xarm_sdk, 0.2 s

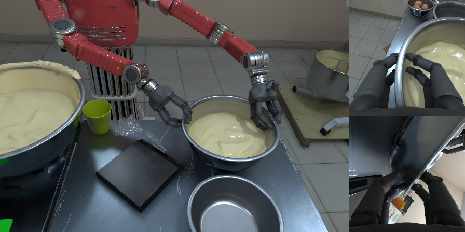R 659 351 119, 52 71 -48, -21 65 73, 3, tips 19 -7 146, 18 12 146, -18 10 148, -18 -8 145. L 683 639 116, 75 15 -65, 21 -98 2, 0, tips 18 6 145, 18 -7 146, -18 -6 145, -18 7 146. Camera 1307 254 713, -75 7 -66, 5 100 5
right.set_servo_cartesian([659.4, 351.1, 118.8, 122.9, 28.9, 161.1])
right.set_gripper_position(23)
right.move_thumb(18.9, -7.0, 146.3)
right.move_index(18.4, 12.5, 146.3)
right.move_middle(-18.4, 9.6, 148.1)
right.move_ring(-18.4, -7.6, 144.5)
left.set_servo_cartesian([682.6, 639.1, 116.2, 178.1, -49.6, 13.8])
left.set_gripper_position(0)
left.move_thumb(18.2, 6.5, 144.8)
left.move_index(18.4, -6.5, 145.8)
left.move_middle(-18.4, -5.6, 145.4)
left.move_ring(-18.4, 7.2, 145.7)

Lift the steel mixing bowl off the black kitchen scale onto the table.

right.set_servo_cartesian([653.9, 352.5, 118.8, 118.9, 28.9, 162.1])
right.set_gripper_position(0)
right.move_thumb(18.7, 19.7, 129.9)
right.move_index(18.4, -26.9, 122.3)
right.move_middle(-18.4, -28.2, 122.0)
right.move_ring(-18.4, 27.3, 122.5)
left.set_servo_cartesian([683.2, 641.3, 113.5, 178.3, -49.4, 14.0])
left.set_gripper_position(1)
left.move_thumb(18.4, -15.9, 131.8)
left.move_index(17.4, 28.3, 121.0)
left.move_middle(-19.4, 27.3, 122.3)
left.move_ring(-19.4, -26.0, 124.5)
